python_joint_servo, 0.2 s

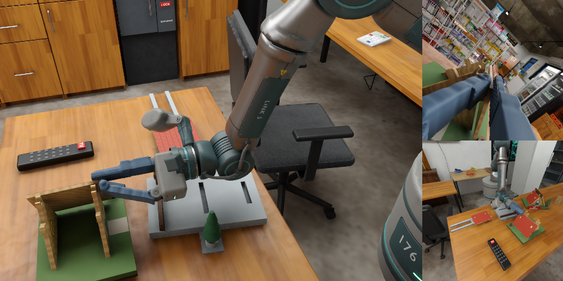R joints 26 53 110 154 74 -19, 727 -230 122, 100 -3 0, -3 -90 44, 5. Torso joints 280. Base. Camera 689 296 608, -24 -74 -63, -95 31 0
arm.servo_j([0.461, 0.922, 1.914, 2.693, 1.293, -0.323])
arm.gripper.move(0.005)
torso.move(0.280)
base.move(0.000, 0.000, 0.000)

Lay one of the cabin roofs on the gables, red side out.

arm.servo_j([0.450, 0.925, 1.920, 2.710, 1.300, -0.375])
arm.gripper.move(0.000)
